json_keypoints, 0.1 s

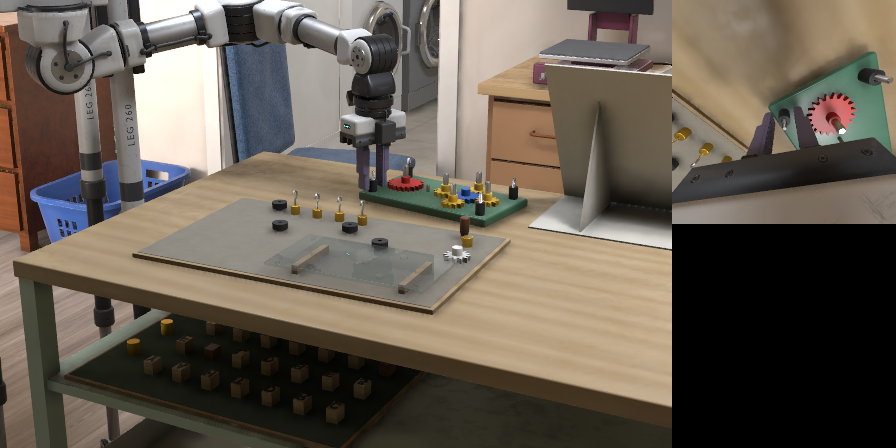R 625 435 37, 0 0 -100, -13 99 0, 28. Base. Camera 2261 -522 604, -83 45 -32, 48 88 -1
{"arm": {"points": [625.9, 435.6, 157.1, 628.4, 411.5, 37.1, 622.2, 458.7, 37.0]}, "base": [0.0, 0.0, 0.000]}

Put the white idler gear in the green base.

{"arm": {"points": [625.9, 435.6, 166.1, 628.4, 411.4, 46.1, 622.2, 458.7, 46.0]}, "base": [-0.2, 0.2, 0.000]}
